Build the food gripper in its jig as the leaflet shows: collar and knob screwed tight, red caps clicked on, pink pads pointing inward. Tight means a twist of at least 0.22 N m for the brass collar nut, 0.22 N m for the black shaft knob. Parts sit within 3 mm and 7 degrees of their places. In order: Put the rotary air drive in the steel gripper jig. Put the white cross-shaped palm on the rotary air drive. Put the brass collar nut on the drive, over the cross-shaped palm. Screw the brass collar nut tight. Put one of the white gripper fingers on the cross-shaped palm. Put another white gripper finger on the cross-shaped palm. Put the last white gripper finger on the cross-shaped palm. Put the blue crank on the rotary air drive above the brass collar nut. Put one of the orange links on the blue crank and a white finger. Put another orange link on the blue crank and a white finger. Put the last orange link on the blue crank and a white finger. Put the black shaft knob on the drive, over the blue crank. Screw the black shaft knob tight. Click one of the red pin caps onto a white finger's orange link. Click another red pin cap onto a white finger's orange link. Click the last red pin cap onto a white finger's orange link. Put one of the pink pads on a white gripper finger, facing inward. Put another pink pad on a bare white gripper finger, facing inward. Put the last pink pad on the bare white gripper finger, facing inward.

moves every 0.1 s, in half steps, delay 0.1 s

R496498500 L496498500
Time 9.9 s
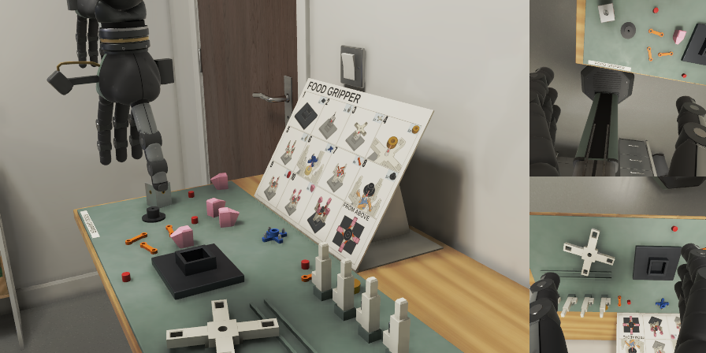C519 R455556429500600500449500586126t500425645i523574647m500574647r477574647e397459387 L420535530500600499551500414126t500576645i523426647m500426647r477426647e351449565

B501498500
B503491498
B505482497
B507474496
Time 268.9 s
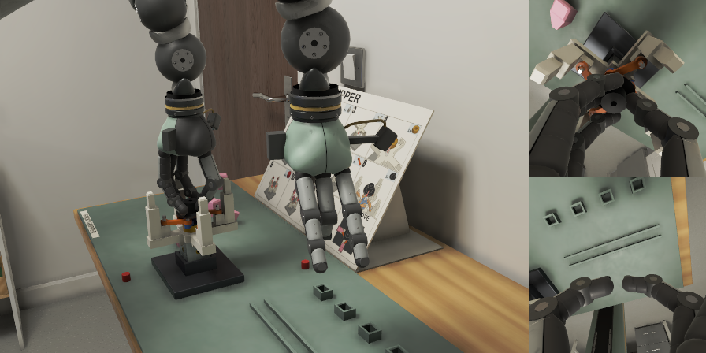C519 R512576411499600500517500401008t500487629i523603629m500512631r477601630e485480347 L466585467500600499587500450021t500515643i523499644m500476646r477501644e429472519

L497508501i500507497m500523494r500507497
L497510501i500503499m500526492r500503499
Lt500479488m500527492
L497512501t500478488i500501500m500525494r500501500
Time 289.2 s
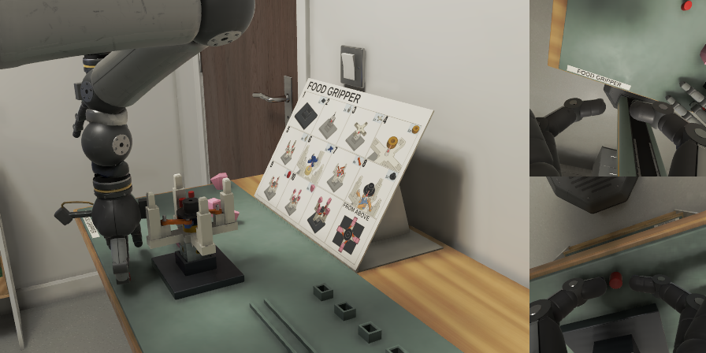C519 R436617465500600500482500598020t500481629i523602629m500518631r477602629e482506424 L419576527500600500565500424023t500521629i523398630m500480630r477398629e361482566

Rt500503500m500495500
Rt500502500m500495500
Rt500503500m500495500
Rt500503500m500495500
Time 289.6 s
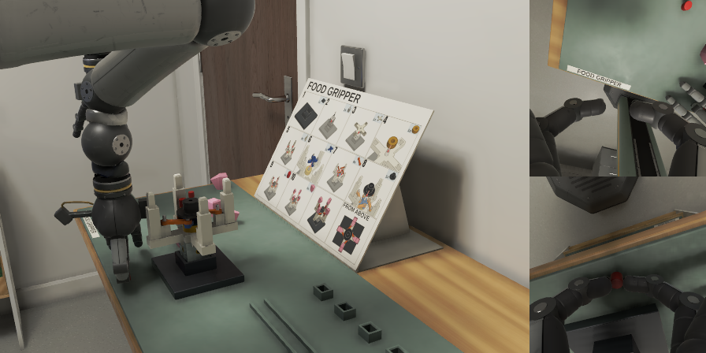C519 R436617465500600500482500598009t500485629i523602629m500512631r477602629e482506424 L419576527500600500565500424023t500521629i523398630m500480630r477398629e361482566

Rt500501499m500496498
Rt500502498i500497502m500495497r500497503
Rt500504497i500496504m500493496r500496504
Ri500495504r500494505
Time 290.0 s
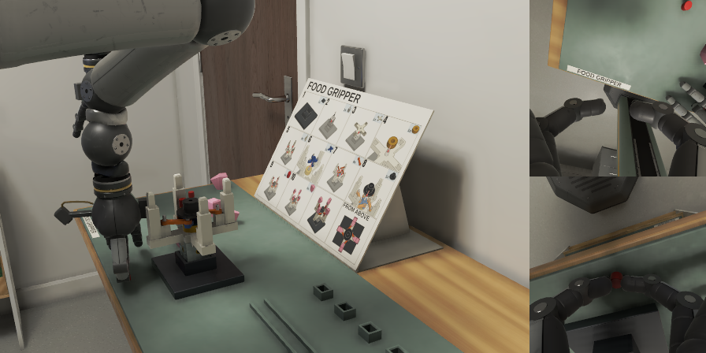C519 R436617465500600500482500598008t500485629i523601630m500511631r477602630e482506424 L419576527500600500565500424023t500521629i523398630m500480630r477398629e361482566

Rt500505497i500495504m500492496r500497502
Ri500498502r500499501
Rt500506497i500501499m500491495r500497502
Rm500490495r500495503
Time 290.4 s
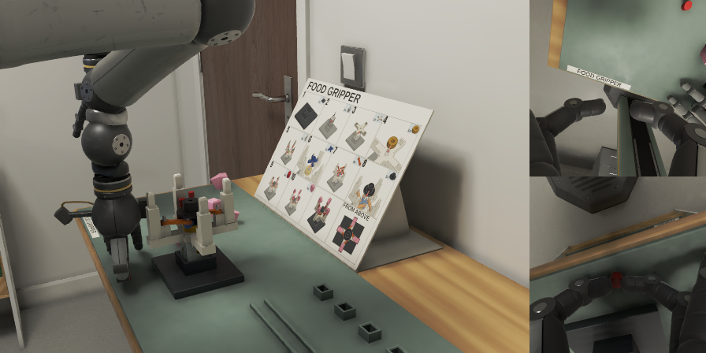C519 R436617465500600500482500598007t500485629i523594637m500510631r477598633e482506424 L419576527500600500565500424023t500521629i523398630m500480630r477398629e361482566

Ri500502498m500492496r500497502
Rt500504498m500494497r500498501
R498500499i500504497r500501500
hold
